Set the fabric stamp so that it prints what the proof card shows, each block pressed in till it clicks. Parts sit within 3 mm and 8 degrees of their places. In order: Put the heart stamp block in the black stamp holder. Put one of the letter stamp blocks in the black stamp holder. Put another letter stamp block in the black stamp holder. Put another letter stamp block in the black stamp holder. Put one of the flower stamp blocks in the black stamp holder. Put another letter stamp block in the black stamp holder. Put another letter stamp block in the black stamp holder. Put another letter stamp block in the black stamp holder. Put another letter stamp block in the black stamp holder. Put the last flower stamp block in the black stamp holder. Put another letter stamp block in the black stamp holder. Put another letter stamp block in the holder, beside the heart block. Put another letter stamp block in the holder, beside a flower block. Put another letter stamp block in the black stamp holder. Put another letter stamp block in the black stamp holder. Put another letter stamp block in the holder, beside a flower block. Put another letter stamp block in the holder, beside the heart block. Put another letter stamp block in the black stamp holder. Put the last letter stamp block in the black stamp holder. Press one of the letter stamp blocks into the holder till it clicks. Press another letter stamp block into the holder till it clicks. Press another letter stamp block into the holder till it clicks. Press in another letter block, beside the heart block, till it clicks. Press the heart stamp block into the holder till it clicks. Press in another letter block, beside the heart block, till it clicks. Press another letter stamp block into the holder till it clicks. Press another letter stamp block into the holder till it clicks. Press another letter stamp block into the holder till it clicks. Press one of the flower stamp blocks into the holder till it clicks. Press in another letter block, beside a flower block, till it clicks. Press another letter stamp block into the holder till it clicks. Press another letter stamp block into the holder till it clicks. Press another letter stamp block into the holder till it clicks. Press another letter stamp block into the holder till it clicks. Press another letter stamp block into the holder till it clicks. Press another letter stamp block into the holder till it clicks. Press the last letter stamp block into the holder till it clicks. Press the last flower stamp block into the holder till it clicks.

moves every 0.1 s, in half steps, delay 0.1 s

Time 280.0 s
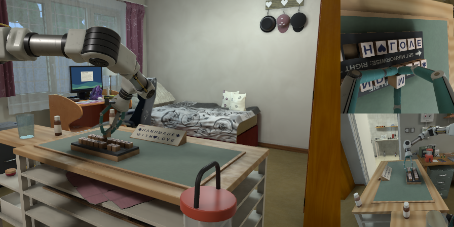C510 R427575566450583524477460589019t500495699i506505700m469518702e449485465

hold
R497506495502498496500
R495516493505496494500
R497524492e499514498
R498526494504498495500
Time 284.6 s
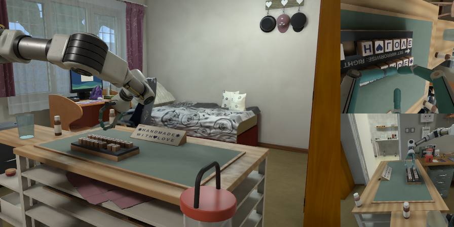C510 R429565562446572544478438575026t500493700i506504700m462522701e443491447

R540456432m499500499e479492461
R534482444e485496472
R520494466m501499499e495500489
Re499504498
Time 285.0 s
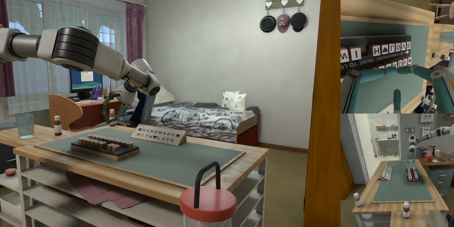C510 R436558552446572544478438575026t500493700i506504700m461523700e439488439

hold
hold
hold
hold
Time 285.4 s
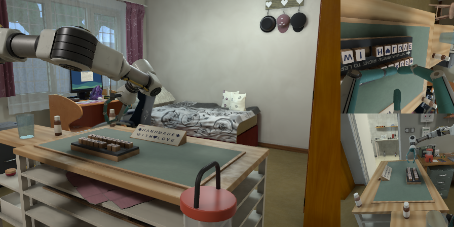C510 R436558550446572544478438575026t500493700i506504700m461522700e438488438

hold
hold
R497498502
R498498504
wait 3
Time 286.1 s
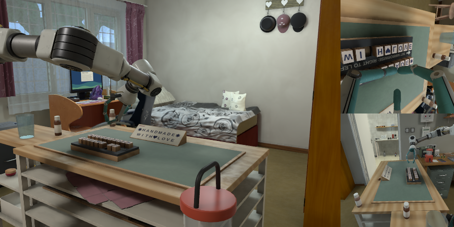C510 R437558551446572543478438575026t500493700i506504700m461522700e438488439

hold
B500500505
B499498518
B499496536
R498500504 B499494552
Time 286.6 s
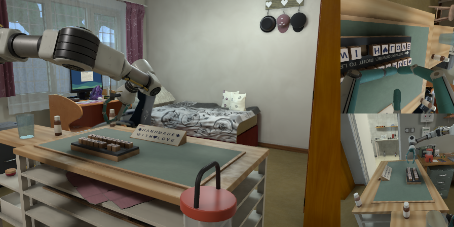C510 R434558554444572542475438574026t500493700i506504700m461522700e439488441

B499493561
B498492562
B498493555
B499495541
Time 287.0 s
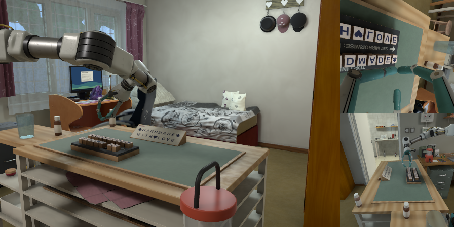C510 R422558576438572532463438569026t500493700i506504700m461522700e446488463

B500498522
B500498513
B500495521
B500490539
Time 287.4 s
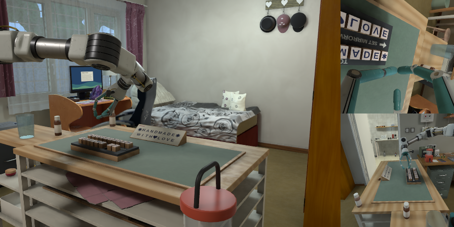C510 R416558583436572527458438566026t500493700i506504700m461522700e447488475

B501486555
B501484562
B501484561
B501487552
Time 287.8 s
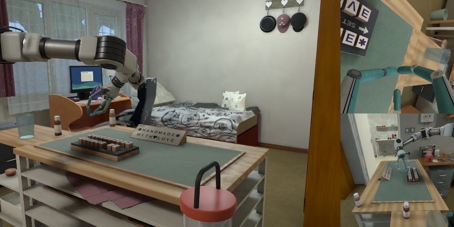C510 R402558601433572517449438559026t500493700i506504700m461522700e450488497

B501491536
B501497517
hold
hold
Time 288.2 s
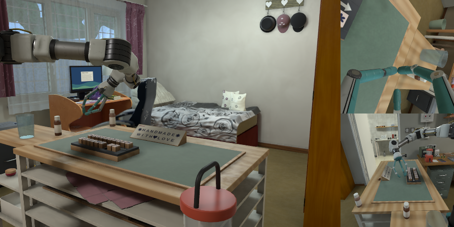C510 R394559611431572511444438554026t500493700i506504700m461522700e451488513

hold
hold
hold
hold
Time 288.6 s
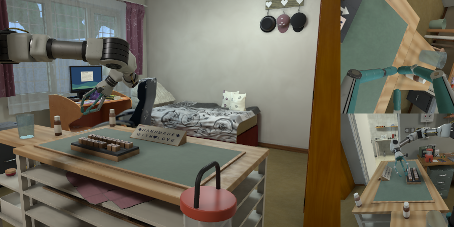C510 R393558609432572511444438554026t500493700i506504700m461522700e450488513

hold
hold
hold
hold
R507496507505494497500
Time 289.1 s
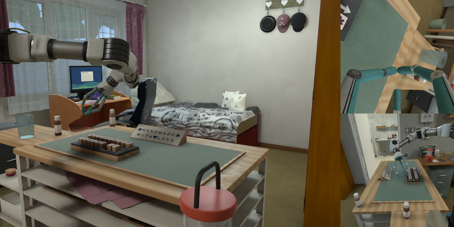C510 R394558610431572511444438554026t500493700i506504700m461522700e450488513

R520496515511486492500
R541496527522472486500
R557496538532458480500
R571494548546438472500e498512558
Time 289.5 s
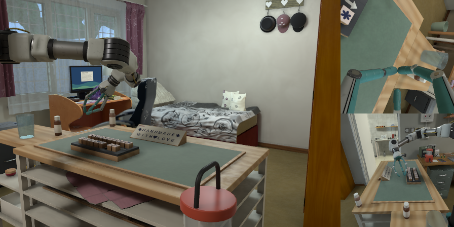C510 R397558612433573511439437548026t500493700i506504700m461522700e450488515

R580494556556420465500e496510570
R582496557562404460500e494510573
R580498556563394457500e491504577
R577500553560388457500e490496579
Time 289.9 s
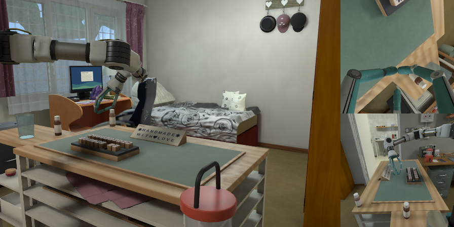C510 R409558619442581508419441504026t500493700i506504700m461522700e450489524

R573502551556384458500e488494575
R569504549551380458500e486492577
R567506548545378460500e483492576
R565508547539374462500e480490576
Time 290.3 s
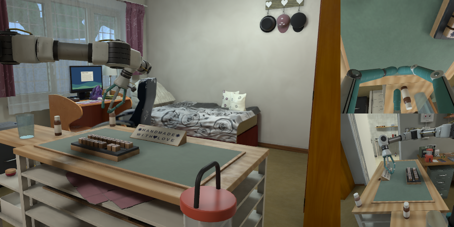C510 R422560628457590504427468440026t500493700i506504700m461522700e448488534

R564510545535372463500e480486578
R564512545529370465500e477488581
R564516545523370466500e474486580
R564520545517368468500e469490581
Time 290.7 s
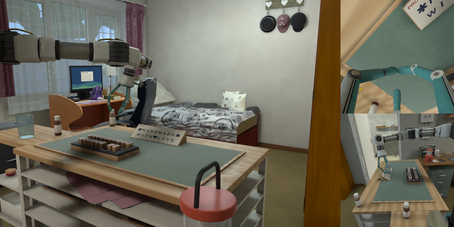C510 R434562635474597500479494402026t500493700i506504700m461522700e446486544

R564526545511366470500e466490583
R564532545505366472500e461494587
R565538547500366473500e457498587
R567548545494368475500e452500591
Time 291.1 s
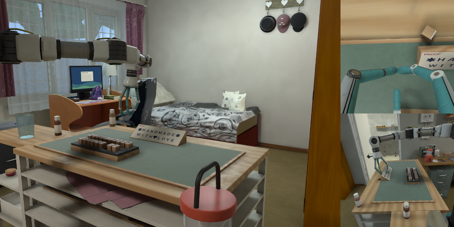C510 R446566642492600495548499412026t500493700i506504700m461522700e441484556

R565556547489374478500e442504594
R560564539486390480500
R550564533487410485500
R536554523489434488500
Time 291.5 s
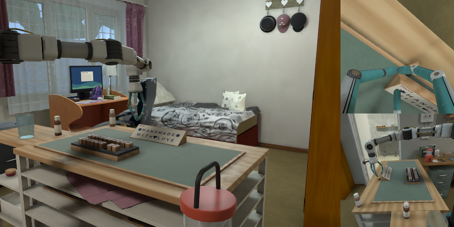C510 R457575649509599491591488461026t500493700i506504700m461522700e434485568

R525540514493454493500
R512522503497474495500
hold
hold
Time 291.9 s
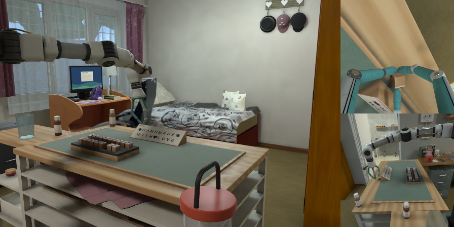C510 R463583653517598489598482491026t500493700i506504700m461522700e428486576

R497496492500498500500
R494496492
hold
R495496489
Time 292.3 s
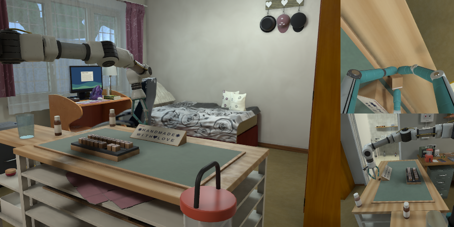C510 R464584654517598489598482493026t500493700i506504700m461522700e428486577

R500500480500502500500
R509504469498504501500
R515512460498506504500
R517520456498508504500
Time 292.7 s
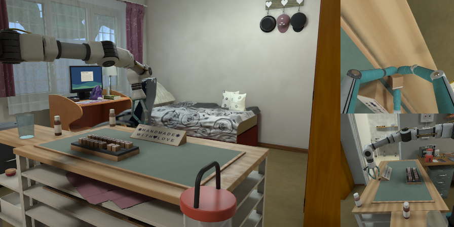C510 R464584652517598489598482493026t500493700i506504700m461522700e429486576

R512526462
R505530472
R499530481
R497524485
